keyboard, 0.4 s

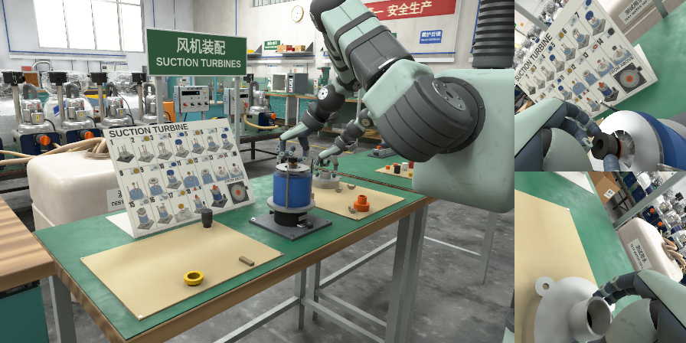R 264 373 1377, 0 100 1, -95 0 30, 49, tips 13 8 105, 20 70 105, 5 70 105, -8 33 55. L 98 239 1003, 0 100 -1, 93 0 -36, 15, tips 14 -20 91, 14 -59 92, 6 -36 62, -9 -33 55. Base. Camera 416, 0 26 97, 100 -1 0

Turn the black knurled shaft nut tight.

L> d1 f1 q15 x1
